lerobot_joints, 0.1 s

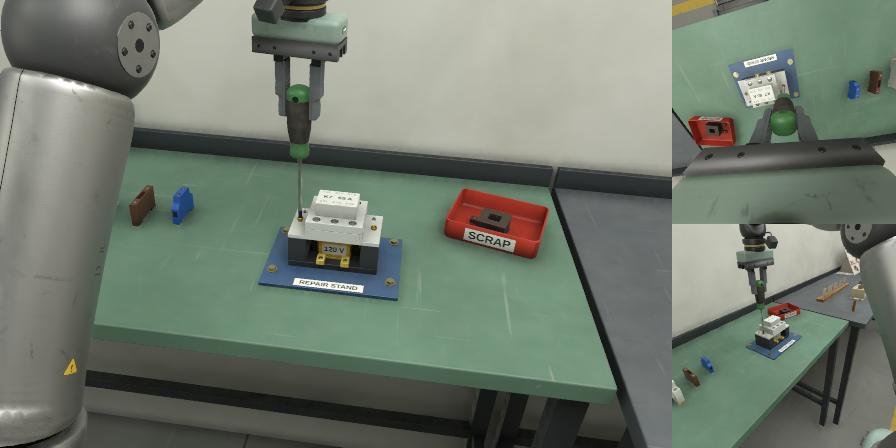R joints 11 24 -4 64 1 92 -6, 574 -124 241, 0 0 -100, 13 99 0, 31. Torso joints 416. Camera -161 -262 535, 84 9 -54, 14 -99 4
{"j1.pos": 10.7, "j2.pos": 24.3, "j3.pos": -3.7, "j4.pos": 64.3, "j5.pos": 1.4, "j6.pos": 91.6, "j7.pos": -6.4, "grip.pos": 28, "t1.pos": 416.2}

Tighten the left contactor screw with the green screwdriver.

{"j1.pos": 7.5, "j2.pos": 24.8, "j3.pos": -8.8, "j4.pos": 64.4, "j5.pos": 3.7, "j6.pos": 91.3, "j7.pos": 22.1, "grip.pos": 20, "t1.pos": 415.9}
